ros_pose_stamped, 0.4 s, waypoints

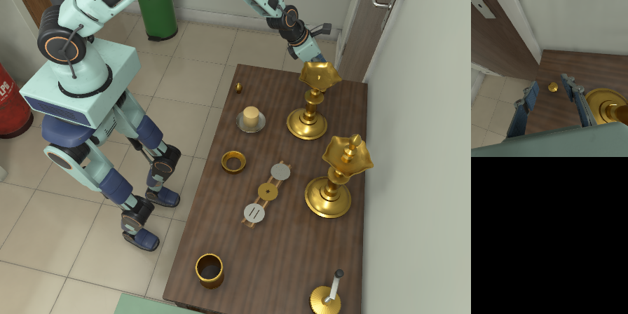R 654 400 114, 53 32 -78, 52 -86 0, 58. Base. Camera 676 -526 932, -19 51 -84, 94 34 -1
pose: {position: {x: 0.6543, y: 0.4003, z: 0.1145}, orientation: {x: -0.910, y: -0.253, z: -0.316, w: 0.089}}
gripper: {position: 0.0577}
base: {forward: 0.0000, left: 0.0000, turn_left: 0.000}

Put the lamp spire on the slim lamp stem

pose: {position: {x: 0.6617, y: 0.4041, z: 0.0400}, orientation: {x: -0.910, y: -0.253, z: -0.317, w: 0.089}}
base: {forward: 0.0000, left: 0.0001, turn_left: 0.000}
